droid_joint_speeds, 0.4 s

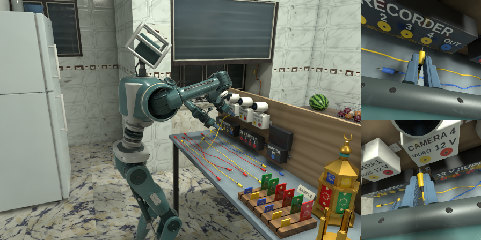R joints 108 10 -121 91 48 -56 -67, 616 -2 233, 79 6 -61, -6 -98 -18, 11. L joints 89 32 -125 92 14 -40 -64, 621 149 85, 79 -15 -60, -6 -98 16, 11. Torso joints 428. Base. Camera -341 -1304 663, 39 87 -29, 91 -41 0

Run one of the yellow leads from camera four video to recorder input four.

[-0.02, 0.02, -0.01, -0.01, -0.02, 0.05, -0.02, 1.00, -0.01, -0.03, 0.00, -0.04, 0.02, 0.01, -0.01, 1.00, 0.000, 0.000, 0.000, 0.000]
